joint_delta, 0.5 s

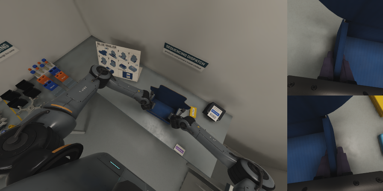R joints 55 28 -101 88 -37 -49 -50, 484 -108 829, 45 0 -89, -1 -100 0, 13. L joints 65 25 -115 89 -37 -44 -38, 484 117 830, 45 0 -89, 0 -100 0, 13. Torso joints 556. Base. Camera 209 30 1665, 33 20 -92, 53 -85 0

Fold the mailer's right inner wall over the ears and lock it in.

R498497496493509503496519 L496498496493509502495519 B500500500
